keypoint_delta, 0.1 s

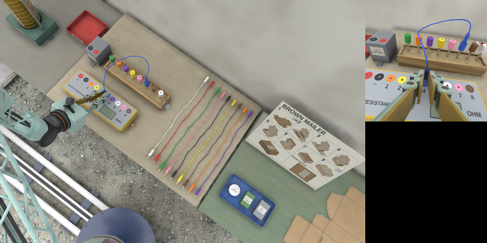R -266 1171 435, 47 58 66, 81 0 -58, 11. Camera 1282, 9 96 26, 100 -9 0

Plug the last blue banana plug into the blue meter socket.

R500511500509500494491499506
